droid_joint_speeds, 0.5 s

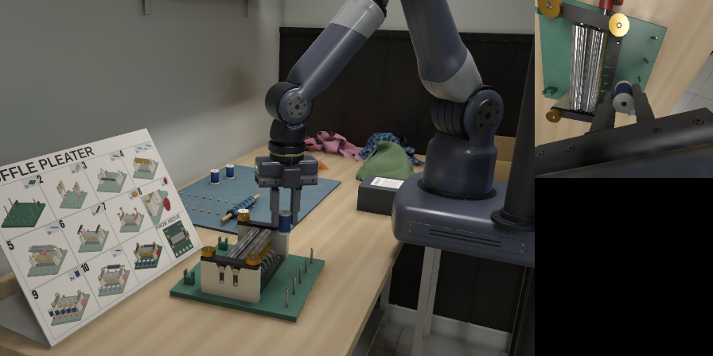R joints -46 39 99 0 42 99, 344 295 142, 0 0 -100, -80 -60 0, 26. Torso joints 578. Base. Camera 5 1119 510, 40 -87 -31, -91 -42 2

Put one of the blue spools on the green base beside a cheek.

[-0.40, 0.29, -0.28, 0.01, 0.00, -0.04, 0.81, 0.000, 0.000, 0.000, 0.000]
